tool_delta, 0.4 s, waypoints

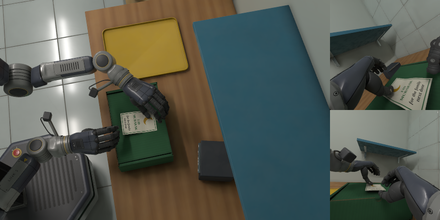R -178 1144 370, 77 46 44, 61 -73 -30, 19, tips 17 29 125, 21 63 125, 4 63 125, -13 63 121, -27 65 109. L -45 1138 412, 47 73 -49, -61 67 42, 53, tips 16 -13 124, 21 -81 126, 4 -81 125, -13 -82 122, -27 -84 110. Base. Camera 1258, -1 93 36, 100 1 0

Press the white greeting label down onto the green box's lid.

R499474486505486480499t499501500i500500500m500500500r500500500 L500507506499500500517t498516498i500500500m500500500r500500500l500500500 B500500500
